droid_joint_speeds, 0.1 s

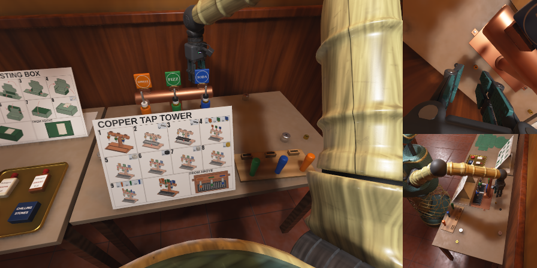R joints 136 26 22 81 -38 -67 3, 854 -329 931, -1 -1 -100, -25 97 -1, 37. Torso joints 469. Base. Camera 126 -33 1322, 66 -29 -69, -40 -92 0

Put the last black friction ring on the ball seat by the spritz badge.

[-0.35, 0.14, 0.13, -0.18, -0.21, 0.11, -0.37, 0.67, -0.015, 0.000, 0.000, 0.00]
